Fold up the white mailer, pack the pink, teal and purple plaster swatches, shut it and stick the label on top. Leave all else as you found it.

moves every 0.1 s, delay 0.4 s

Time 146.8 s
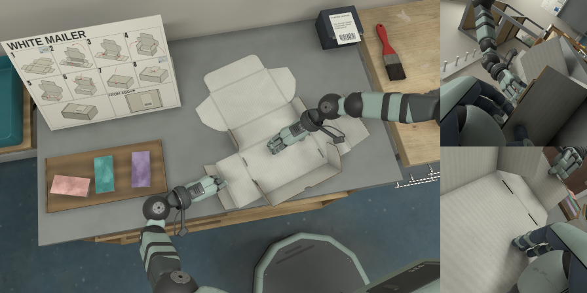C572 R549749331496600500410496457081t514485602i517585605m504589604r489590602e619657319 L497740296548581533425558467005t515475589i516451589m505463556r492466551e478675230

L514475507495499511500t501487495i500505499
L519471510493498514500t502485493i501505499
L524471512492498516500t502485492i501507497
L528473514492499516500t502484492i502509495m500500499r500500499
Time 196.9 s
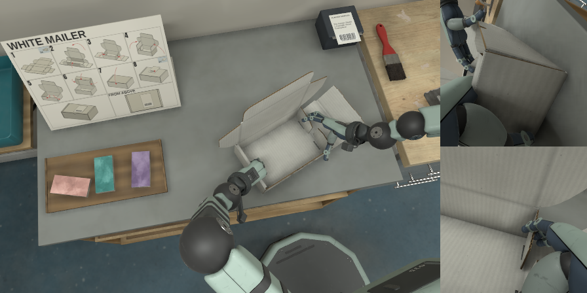C572 R567737331450582472464510593081t514472592i521606593m500612590r489608590e657655321 L521747309493593537415514449012t510476604i517451604m504451604r490451602e493645253

L501502500498500509500t503494499i501498501m500499501r500502500
L501499500498500507500t503487497i500503500m500502500
L501499499500500504500t504476491i499511496m500506498
Lt505469485i499516493m500508496
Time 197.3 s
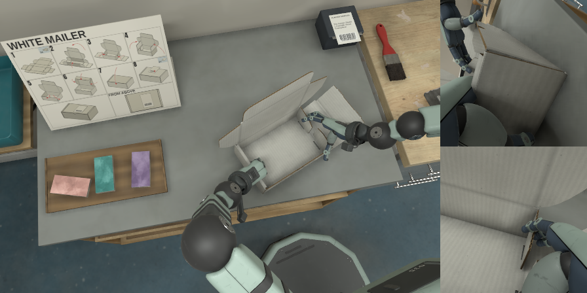C572 R567737332450582472464510593081t514472592i521606593m500612590r489608590e657655321 L521747309491594534414510449013t510476604i517451604m504450604r490450602e495644254

Lt504473487i500512495
Lt503475489i500508497m500504499r500502500
L503499500t502478491i500507498m500502500
L503499500501501499500t501482492i500505498m500501500
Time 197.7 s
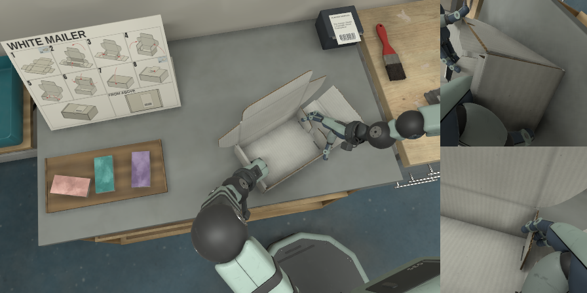C572 R566737332450582472464510593081t514471592i521605593m500611590r489608590e657655321 L521747309481594530414499449009t512473603i517451604m504451604r490451602e499639256

Lt502478490i500507497m500503499
Lt502479491
Lt502476489i500508497
Lt503472485i500511495m501505497
Lt503471485
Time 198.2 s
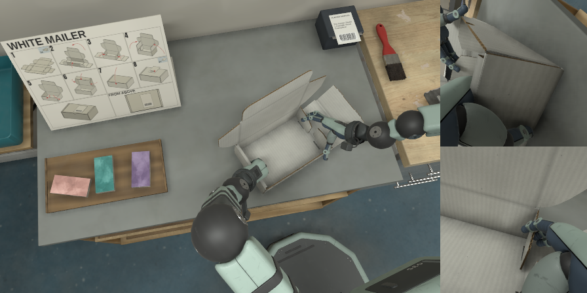C572 R566737332450582472464510593081t514471592i521605593m500611590r489608590e657655321 L520747309480593530414498449004t513471603i517454603m503454603r490453602e499639256

Lt503469484i499513494m501507497r500503500
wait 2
L501501499502499496500t502471486i497511496r500504498
L499503497504498494500t501474488i497509496m500505498
L498506497504499494500t501477490i497507497m500504498r500503499
L498509497503501495500t501479492i499506498m500503499
L497511497503502497500t501480492i499504498
L496513497503502497500t503480492i500505498
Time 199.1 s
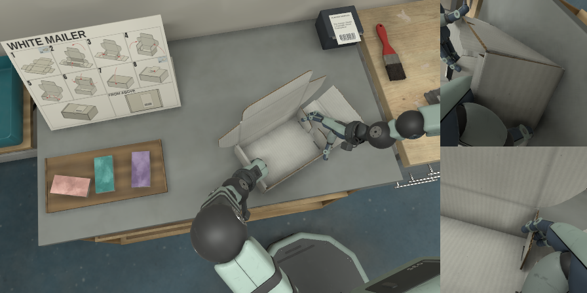C572 R566737332450582472464510593081t514471592i521605593m500611590r489608590e657655321 L520747309482593531415500448003t513471604i520455603m504455603r490455602e498639256

L496515497t503480493m499502499
L496516496t503480493i500504498
Li500503499m500501500
L495516496t503481494
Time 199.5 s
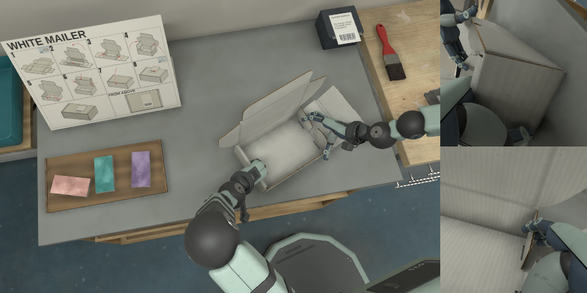C572 R567737332450582472464510593081t514472592i521606593m500612590r489608590e657655321 L521747309486593534416507447004t511473604i517456603m504455603r489455602e495642254

hold
hold
Lt503483494i499502499
Lt503484495m500500499
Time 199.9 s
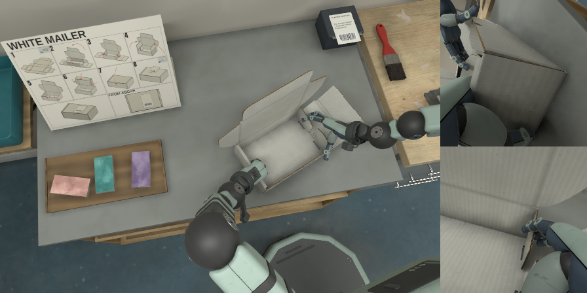C572 R567737332450582472464510593081t515472592i521606593m501612590r489608590e657655321 L521747309487593534416508447005t511474604i518456603m503456603r489456602e495643254

Lt501492498i500501500m499500500r500501500
L495516496t500500501i501500500m500500501r500500501
Lt500501500i501499500m500499500r500499500
Lr500498500
Lt501499499i500498500m500498500
Lt501499499i500498500m500498500r500498500
Lt501500499i500498500m500497500r500498500
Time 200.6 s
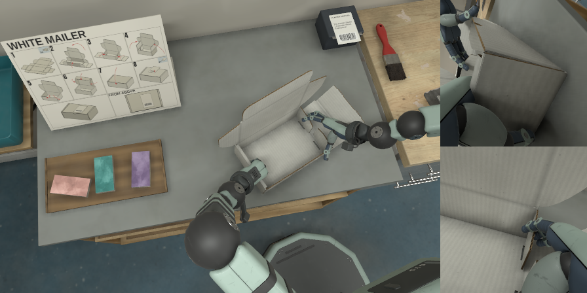C572 R567737332450582472464510593081t515472592i521606593m501612590r489608590e657655321 L521748309487593534416508447007t511475605i517456603m503455604r489456602e495643254

hold
Li500498500m500498500r500498500
L494516496
L494517496t501500500i500498501m500498501r500498500
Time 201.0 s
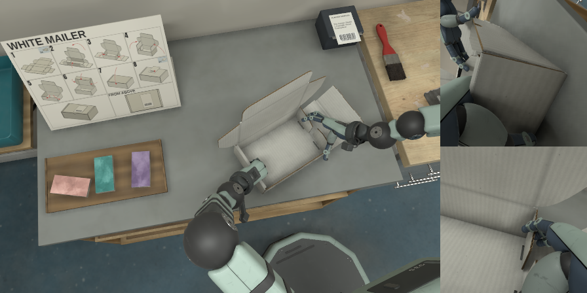C572 R567737332450582472464510593081t515472592i521606593m501612590r489608590e657655321 L521748309489593534415509447012t511478605i518454603m504454604r489454602e495644254

L494518495
R502495499t498509506i497495503m503495503r500495504 Li500499500m500499500
R505482498t498519510i497489506m503492504
R507471502502497501500t500527511i498485506m502489504r500495504 L495515496500501503500t500498500m500501500r500501500
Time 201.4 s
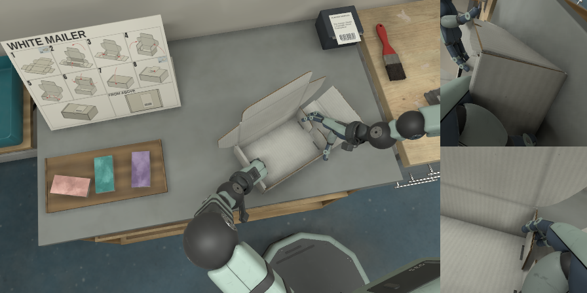C572 R567737332450582472464510593081t515472592i521606593m501612590r489608590e657655321 L521748309489593535415510448015t511479604i518452603m504451604r489452602e495644254

R509465509506493503500t501525508i499487505m501492503 L497510497498501506500t500497500
R512470515509490504500t500511504i499495502m500496502r500498502e531494489 L499505498497501508500t501495500i500495502m500498501r500497500
R514480516511488505500t500511502i499495502m500497502r500498502 L501500500497500509500t502488498i500500501m499500500r501500500
R515486516512487505500t499475491i500511497m500504501r500497502 L501498500497500507500t503478493i500506499m500503499
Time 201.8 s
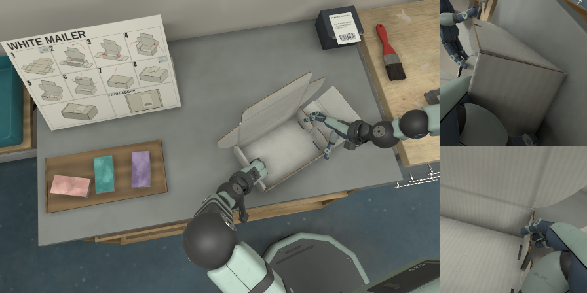C572 R568733331450582471464511593081t513480597i518601596m502608593r489605593e659652321 L521748309490593535415510448016t512480604i518452603m504450604r489450602e494644254

R515488516512487505500t499478492i501507499m500501503r500494503 Lt504468486i499513495m500507496r500502500
R514488515512487506500t499483495i501503502m500497505r500494504 Lt503476488i499511495m501506497
R514488514512487506500t499501501i500493505m500491506r500495503 Lt502484493i499510496m500506498r500504498
R515489514513486505500t500507504i500495503m500489506r500495503 Lr501505498
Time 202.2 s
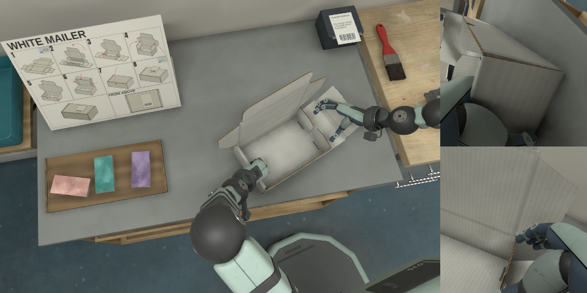C572 R573721337449582474451497587080t514502606i517590600m503600596r490602595e671649316 L521748309481594529414499448015t512478604i518450604m503449605r489449602e499639257

R515492514513486505500t500503501i500494502m500494503r500494503 L500499499
R515495513512487505500t500501500m500495502 Lt503480491i500511496m501507497r500503499
R514498512512487505500t500503501i500498501m500500499 Lt503477489i500513495m501507497r500503499
R514501510512487506500t500508503i500498501m500499500 Lt503474487i500515494m501508497
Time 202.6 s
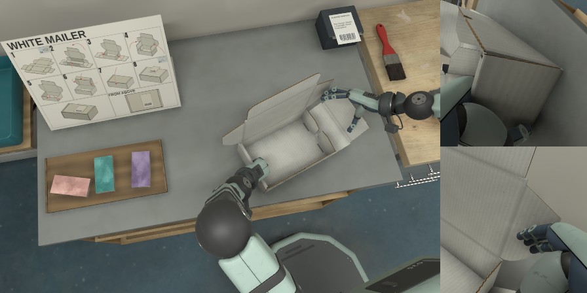C572 R579716345446582479436477573081t513483600i518595602m503598601r490596599e680651313 L521748309479594528414496448004t513468602i517452603m504451604r489451602e501638258

R514504508512487506500t500499500i500503499m500500501 Lt503477489i501513495m500507497
R514507508512487505500t501500500i500502499m500502500 Lt502481492i501510496m500505498
R514509507512487505500t500498499i500503499m500499501 Lt503478490i501512495m500506497
R514510506512487505500 Lt502482493i499509496m500505498r500502499
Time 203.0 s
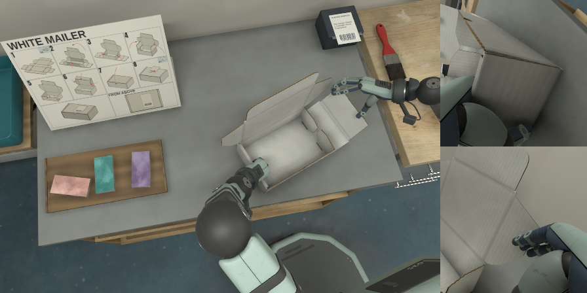C572 R586713351444581483425459552081t513488602i518586605m503591604r490590602e683654311 L521748309479593528414496448004t513469603i516452604m504452604r490452602e501638258

R514510506512487506500
R513510506512487506500
R514511506512487505500
R513510506512486505500
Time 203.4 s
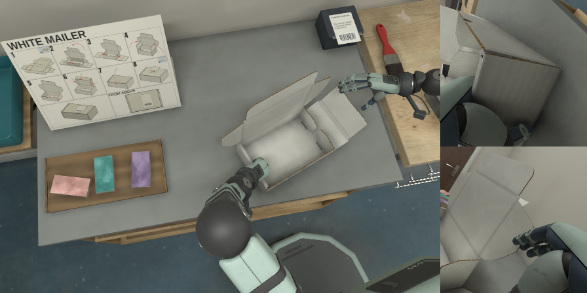C572 R592716356440579486421445527081t513490603i518588604m503592604r490590602e682659312 L521748309479593528414496448004t513469603i517453604m503452604r490452602e501638258

R513510506512486505500
R514511506512487505500
R514512506512487505500
R511509504509490504500
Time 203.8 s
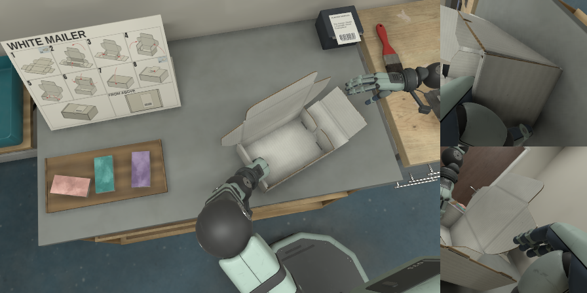C572 R598721360436576487424435500081t513489603i518589604m503590605r490590602e677668315 L521748309479593528414496448004t513469603i517453604m503452604r489452602e501638258

R505504500
R501499498
hold
hold
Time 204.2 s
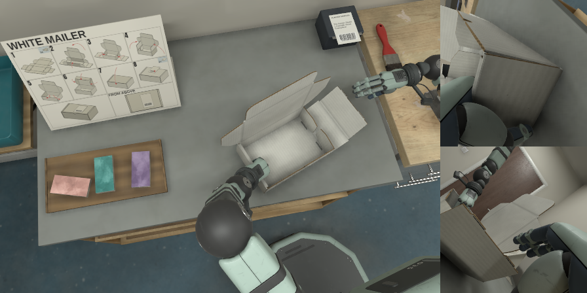C572 R604726363432572487433432472081t512489603i518589604m503590605r490590602e668684315 L521748309478593528414496448004t513469603i517453604m503452604r489452602e501638258

Lt501482492m501505497r500501500
hold
L500498497
R499499498
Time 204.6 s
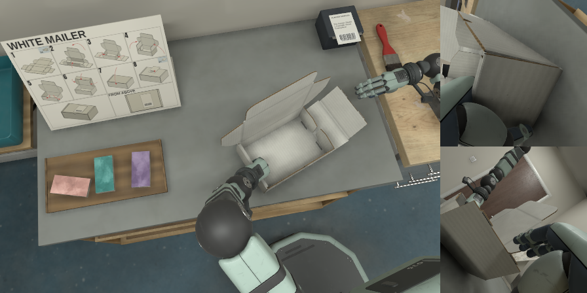C572 R606727364431572487435431467081t512489603i518589604m503590605r490590602e666687315 L521748309478593528414496448004t513469603i517453604m503452604r489452602e501638258

hold
R499498498
hold
hold
hold
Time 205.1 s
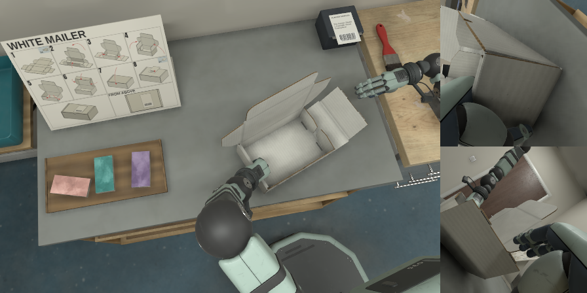C572 R605727364432572487435432467081t512489603i518589604m503590605r490590602e665687315 L521747309479594528414496448004t513469603i517452604m504452604r489452602e501638257

hold
hold
hold
hold
hold
hold
hold
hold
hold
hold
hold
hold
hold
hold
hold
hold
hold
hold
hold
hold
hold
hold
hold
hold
Lt500483492i500510495r501502499
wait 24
Lt501483493r500501500
hold
hold
hold
hold
hold
hold
hold
hold
hold
hold
hold
hold
R499505495t500502501i500498501m500497500r500498500
R499511492t500505501m500498500
R499513491500501500500i500496501m500495500r500495500
R499513491t500511502m500498501r500495500
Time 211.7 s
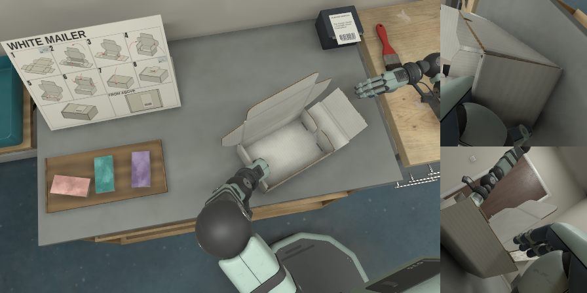C572 R605727364432572487435432467081t512489603i518589604m503590605r490590602e665687315 L521747309479593528414496448004t513469603i518453603m504452604r490452602e501638257

R499513491500501500500t500503500i500499500m500498500r500499500
R499513490500501500500t500503500i500497500m500496500r500498500
R499513491t500501500i500495500r500495500
R497511490500501501500t500503500i500495500m500495500r500495500
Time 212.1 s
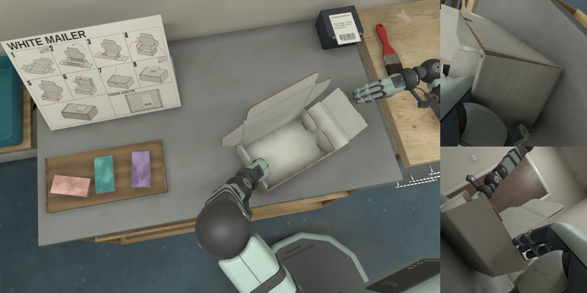C572 R605732362431572487435431468079t513494604i518586605m503586605r490586602e666689314 L521747309479593528414496448004t513469603i518453603m504452604r490452602e501638257

R485500486499500503500i500496500m500495500r500495500 Lt502481493i499511496m500507497r500502499
R474489482499498505500t500508501i500497501m500498500r500496500
R468486480499496506500t500501500i500499500m500499500r500499500
R466490480498496507500t500502500m500499500r500499500
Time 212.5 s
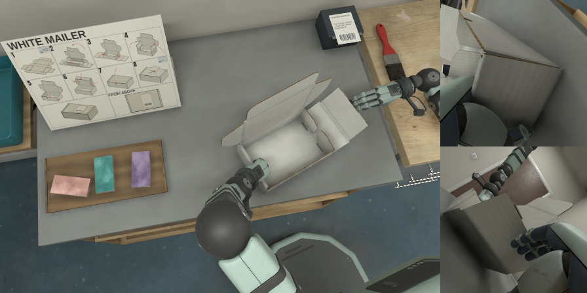C572 R605738358431571488434431469070t513499604i517581605m503582605r490582602e666691313 L521747309479593528414496448004t513469603i518453603m504452604r490452602e501638257

R465498480498496507500t500511500i500494500m500496500
R466503480498495507500t501521499i500489501m500493500
R471498484499494504500t500497500i501500500m500499500
R476491489500494500500i501505499
